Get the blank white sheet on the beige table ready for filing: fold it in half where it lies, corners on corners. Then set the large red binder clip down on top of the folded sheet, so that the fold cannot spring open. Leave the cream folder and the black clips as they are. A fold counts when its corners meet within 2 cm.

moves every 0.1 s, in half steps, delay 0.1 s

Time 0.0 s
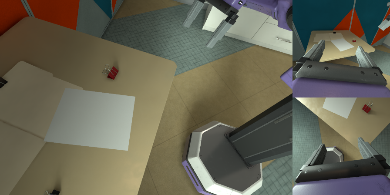C558 R544576353465590474449505586094e598577426 L561574233421507561561509578094e678534182

hold
R486504493499496502500
R463512481496488503500
R433522464495478504500
R405528449495468506500e461454498
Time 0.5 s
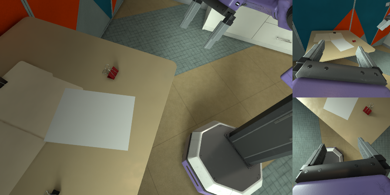C558 R541577352466589472446506584094e597576426 L561574233421507561561510578094e677534182

R385530439492462507500e450430497
R376528435491460509500e445408494
R375528432491458509500
R373526431490458511500
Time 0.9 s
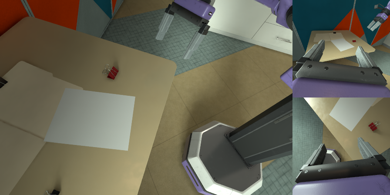C558 R524582342470587462430507571094e589567425 L561574233421507561561509579094e678534182

R373526431490458511500
R373528433488460510500
R372532435488460510500
R373536436488460510500
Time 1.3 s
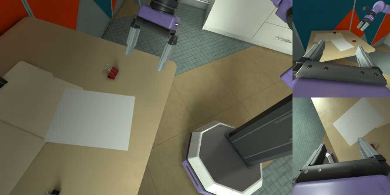C558 R504587332477584452415507552094e578547419 L561574233421507561561510579094e678534182

R376544435490460511500
R379550434489458512500
R383560434489458512500
R387570436489458512500
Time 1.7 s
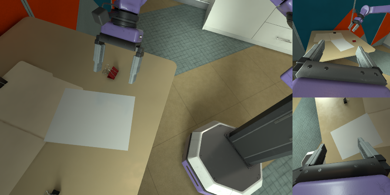C558 R485594322485581443405505532094e564537402 L561574233421507561561509579094e678534182

R402570441490462511500
R420566450491468509500
R448548465492478507500
R472530479494486504500
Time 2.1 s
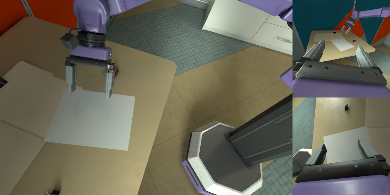C558 R469604314494578438401501512094e551545380 L561574233421507561561509579094e678534182

R488512492496494503500
R496504498
hold
hold
R500502500 L500502500
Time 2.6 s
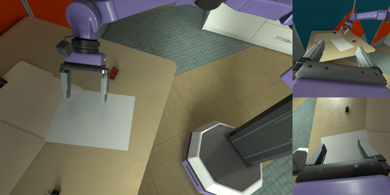C558 R467607312495577436400500507094e549551371 L561574233421507561561510578094e678534182

R500510500e500510500 L500510500e500510500
R500524500e500526500 L500524500e500526500
R500544500e500544500 L500544500e500544500
R500562500e500558500 L500562500e498558499
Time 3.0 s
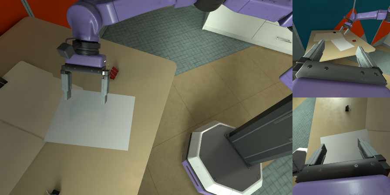C558 R467609312495577436400500508094e549552371 L561577233421507561561510578094e677535182

R500570500e500564500 L500570500e496564498
R500566500e500562500 L500566500e498560499
R500560500e500560500 L500562500e498560499
R500556500e500558500 L500558500e500558500
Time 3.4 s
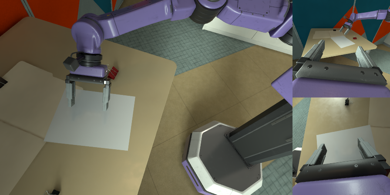C558 R467620312495577436400500508094e549561371 L561587233421507561561510578094e677544181

R500556500e500558500 L500556500e500558500
R500548500e500552500 L500548500e504552502
R500534500e501540503 L500534500e505540503
hold
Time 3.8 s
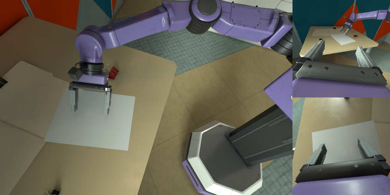C558 R467628312495577436400500508094e549571371 L561596233421507561561509579094e677554181

hold
L502500501
hold
hold
hold
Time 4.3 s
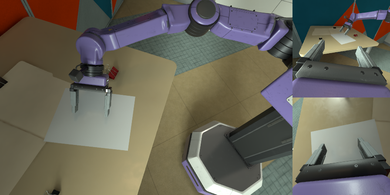C558 R467630312495577436400500508094e549573371 L561597233421507561561509578094e678556182

R498528504
R494552508
R494564508
R495556504
R497542501
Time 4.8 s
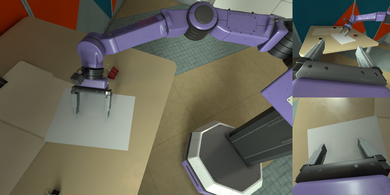C558 R466635313495577436400500508094e548577369 L561597233421507561561509579094e678556182

R500532500
R500522500
hold
hold
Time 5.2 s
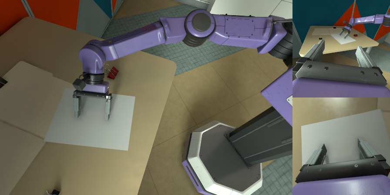C558 R466641313495577436400500507094e548581367 L561597233421507561561509579094e678556182

R500502500500500500497
hold
hold
hold
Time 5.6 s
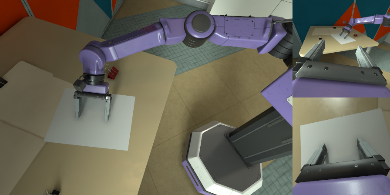C558 R466642313495576436400500508091e548581367 L561597233421507561561510578094e678556182

hold
R500504500
R500506500
hold
R500508500
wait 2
R500506500501500498490
R501504503501500498490
R500504504501500498490
R502504505501500498490
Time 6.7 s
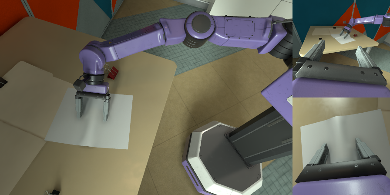C558 R466642313495576436400500508081e548582367 L561597233421507561561510578094e678556182

R502504505500500500490
R502504505500500500490
R502504505500500500490
R500504504501500498490
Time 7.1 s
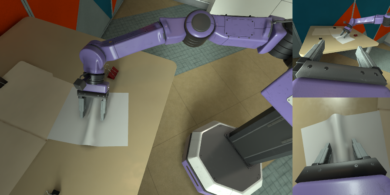C558 R466642314495576436400500508061e548581368 L561597233421507561561510578094e678556182

R500504504501500498490
R500504504501500498490
R501504507501500498490
R501504507500500500490
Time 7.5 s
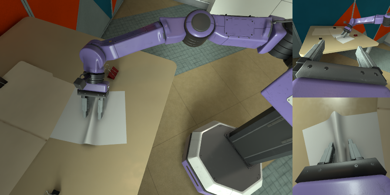C558 R466642315495576436400500508042e548581368 L561597233421507561561510578094e678556182

R500504504502500501490
R501504503502500501490
R500504500501500498490
R502504501501500498490
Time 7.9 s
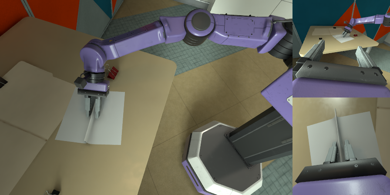C558 R466642315495576436400500508022e549581369 L561597233421507561561510578094e678556182

R500504500501500498490
R500504500500500500494
R500504500500500500494
hold
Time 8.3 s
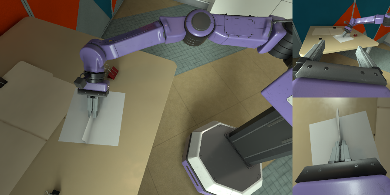C558 R466642315495577436400500508006e549581369 L561597233421507561561510578094e678556182

hold
R500488500502500505500
R499470502503500513500
R495444502502500526500
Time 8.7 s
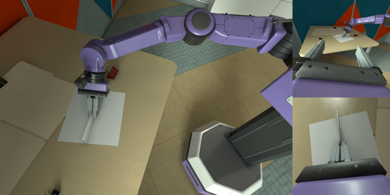C558 R466641315494577436400499507006e549581369 L561597233421507561561509578094e678556182

R490422502502500539500
R479408503502500548500
R468402502503500551500
R456406502502500553500
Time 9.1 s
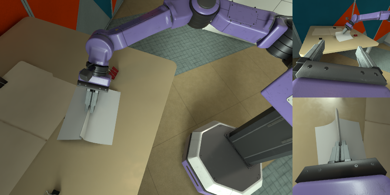C558 R464630316478575437403478507006e551572381 L561597233421507561561510578094e678556182

R452414502502500553500
R451430504504500554500
R453446503504500554500
R458466503505502552500
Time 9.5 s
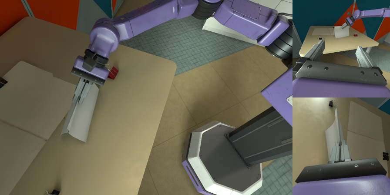C558 R457617316458567439413451506006e553568387 L561597233421507561561509578094e678556182

R465482502503502551500
R474494502503500551500
R483500503504500549500
R490500502502500537500
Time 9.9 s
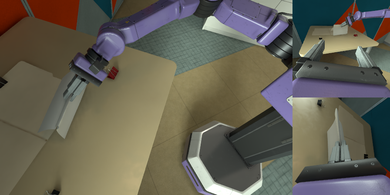C558 R451614317440554440430429505006e555568390 L561597233421507561561509578094e678556182

R497498501501500521500
hold
hold
R500500500
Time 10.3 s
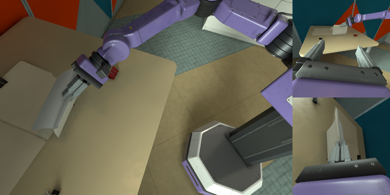C558 R450613317434546441440420505006e556569393 L561597233421507561561509578094e678556182

hold
hold
hold
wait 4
R500506500501500512500
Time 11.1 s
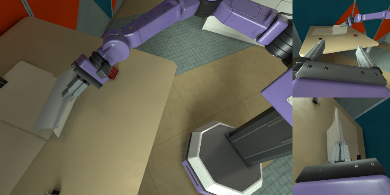C558 R450613317434546441440420505006e556569393 L561597233421507561561509578094e678556182

R504514500502500523500
R517530497502500530500
R534544495502500528500e502448487
R557562493
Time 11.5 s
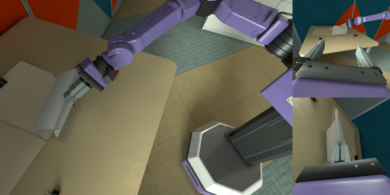C558 R451616316429539441449414504006e556569393 L561597233421507561561509578094e678556182

R572576499501500503500
R575588502501502489500
R566592502498502477500
R553584498498500468500
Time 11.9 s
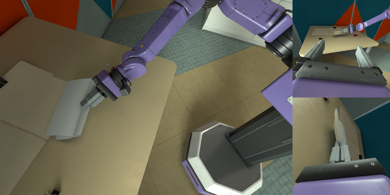C558 R462628316429538441450413504006e556561391 L561597233421507561561509578094e677556182

R538568497498500465510
R520540497498498465500
R507512499498500468521
R499494502498500465500
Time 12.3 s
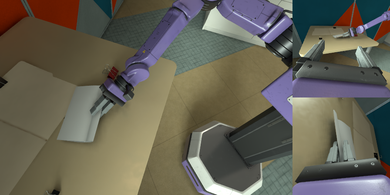C558 R468638315437549440435424505029e556563392 L561597233421507561561509578094e677556182

R505492503499500459523
R506486501497500453500
R518498500497500449522
R516494499495500448500
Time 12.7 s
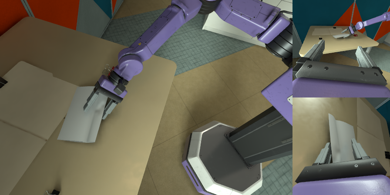C558 R468636315448561440421439507072e557568395 L561597233421507561561509578094e677556182

R521502497495498448500
R520490497495498448500
R519482498495502453500
R513472505494516463500
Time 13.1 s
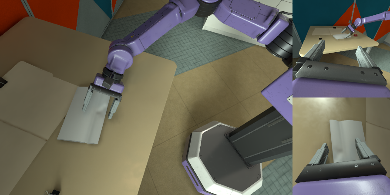C558 R471636315468572438407465507080e556569392 L561597233421507561561509579094e677556182

R506466510494528477500
R501474512497528489500
hold
hold
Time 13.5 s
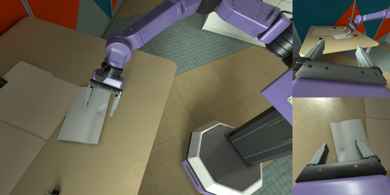C558 R472631316470574440405478520080e556566392 L561597233421507561561510578094e677556182

hold
hold
hold
R501488512498516499500e509480509
R500478522497532496500
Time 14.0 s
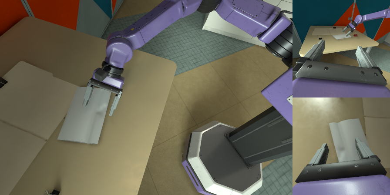C558 R472631317469574440405478522080e556565393 L561597233421507561561509578094e677556182

R498470535496546495500
R500470540494550495500
R500474545494550495500
R501480547495552493500
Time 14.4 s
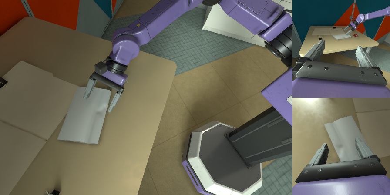C558 R472627321459574446411480541080e559559396 L561597233421507561561510578094e677556182

R500484549496552494500
R501486550496552494500e523422478
R502490553494552495500e522416462
R501492555494552495500e521412446
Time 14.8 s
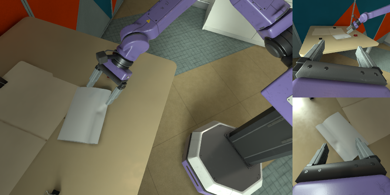C558 R472624328448574457425484564080e563549396 L561597233421507561561509578094e677556182

R502496557494554495500e520412429
R502498557495554493500e518416412
R503500555495554493500e517424396
R503502555495552493500e516436389
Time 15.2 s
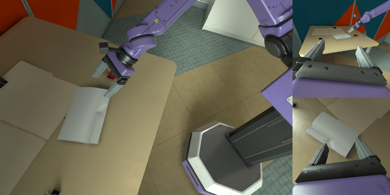C558 R472624337440574471446489583080e566536386 L561597233421507561561509578094e677556182

R503502555496552495500e515450387
R506504555496552495500e512464392
R506506555496554495500e510476402
R506508555496554494500e506488418
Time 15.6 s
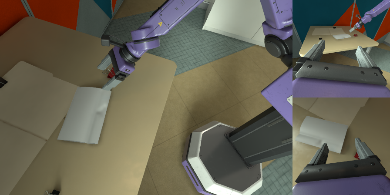C558 R473624346436576486471493596080e569527369 L561597233421507561561509578094e677556182

R507512553495552493500e503496432
R509512554495552493500e501502445
R509514554494552495500e498506456
R509514552496552495500
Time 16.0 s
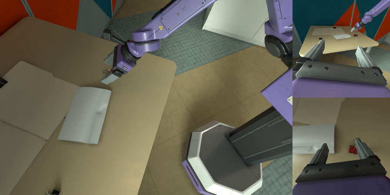C558 R474626355437578503500497600080e570525358 L561597233421507561561509579094e677556182

R509514552496552495500
R510514550496552494500
R509514545495552493500
R509512536495548493500
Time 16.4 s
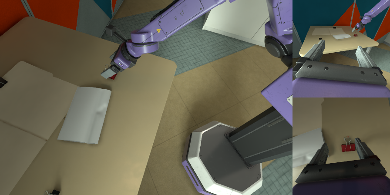C558 R475628363443580518528499596080e569527353 L561597233421507561561509579094e677556182

R506508523496536495500
hold
hold
hold
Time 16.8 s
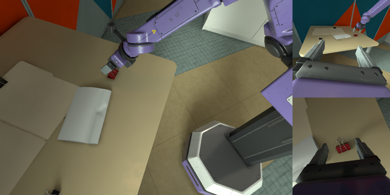C558 R477629368450582527549500587080e567529352 L561597233421507561561509579094e677556182

hold
R503516499500490500500
R505530496500480500500
R507544495500470500500
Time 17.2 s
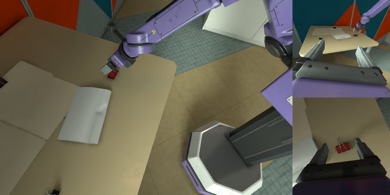C558 R477630368450582527547500588080e567529351 L561597233421507561561509578094e677556182

R507546495500468500496
R506546496500476500500
R504540497
R503530499
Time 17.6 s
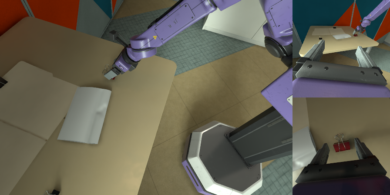C558 R478638367446582519533500594076e565531352 L561597233421507561561510578094e677556182

R500520500
R500512500
hold
R500502500
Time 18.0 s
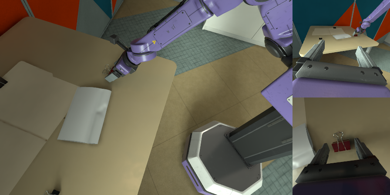C558 R478641367446582518532500595076e564533350 L561597233421507561561509578094e677556182

R500500500500500500493
hold
R500500500500500500493
hold
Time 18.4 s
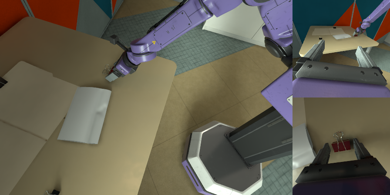C558 R478641367446582518532500595062e563534350 L561597233421507561561509578094e677556182

R500500500500500500493
hold
R500500500500500500493
hold
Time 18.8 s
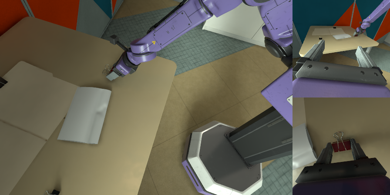C558 R478641367446582518532500595051e563534350 L561597233421507561561509578094e677556182

R500500500500500500493
hold
hold
R500500500500500500504
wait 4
R497476489500496500500
R488454476500490500500
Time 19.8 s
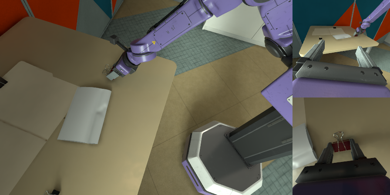C558 R478641367446582518532500595051e563534350 L561597233421507561561509578094e677556182

R474434449500484500500
R460430424500480500500
R450440400500478500500e500498522
R444454386500476500500e487516504
